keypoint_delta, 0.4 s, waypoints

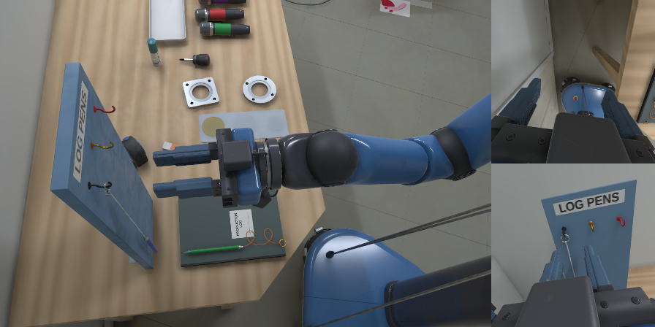R -82 442 189, -99 4 -11, -11 0 99, 35. L -74 702 -103, 0 100 0, 9 0 100, 94. Camera 1683, 5 90 43, 100 -6 0

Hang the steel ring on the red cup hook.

R438501478499493500499492500 L500500500
